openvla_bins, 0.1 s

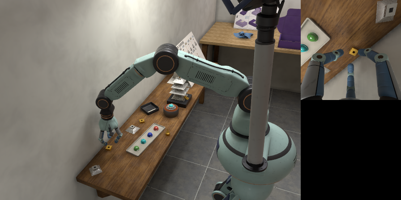R -204 203 1338, 1 82 57, -98 -12 18, 43, tips 0 -29 147, 26 14 147, -26 15 147. Base. Camera 961, -5 -84 -54

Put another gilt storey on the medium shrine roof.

128 129 128 128 127 127 78 128 128 128 128 128 128 128 128 128 128 128 128
